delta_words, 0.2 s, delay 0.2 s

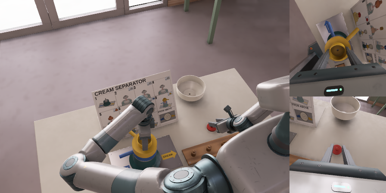R 350 1269 856, -28 77 58, 90 0 44, 36. L -20 1145 675, 0 100 0, -10 0 100, 66. Camera 2130, -1 77 63, 100 2 0

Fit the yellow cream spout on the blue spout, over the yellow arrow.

R right 0 L up 6 tipaway 0 close 10
